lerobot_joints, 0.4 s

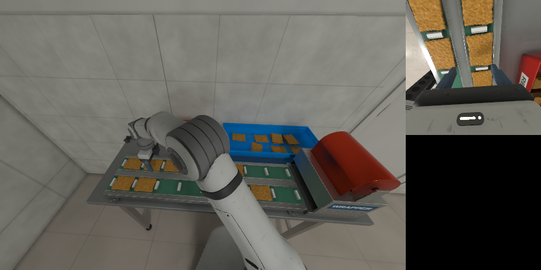R joints -75 42 80 0 59 141, 226 607 112, 0 0 -100, 91 40 0, 82. Torso joints 490. Base. Head 29 44. Camera -5 190 686, 63 36 -69, 49 -87 0
{"j1.pos": -74.7, "j2.pos": 41.5, "j3.pos": 79.7, "j4.pos": 0.0, "j5.pos": 58.9, "j6.pos": 140.8, "grip.pos": 75, "t1.pos": 490.2, "forward.pos": 0.0, "left.pos": 0.0, "turn_left.pos": 0.0, "pan.pos": 29.4, "tilt.pos": 43.6}

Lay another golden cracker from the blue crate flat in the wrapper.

{"j1.pos": -65.0, "j2.pos": 38.6, "j3.pos": 84.6, "j4.pos": -0.1, "j5.pos": 57.1, "j6.pos": 132.0, "grip.pos": 75, "t1.pos": 490.2, "forward.pos": 0.2, "left.pos": 0.0, "turn_left.pos": 0.0, "pan.pos": 29.4, "tilt.pos": 43.6}
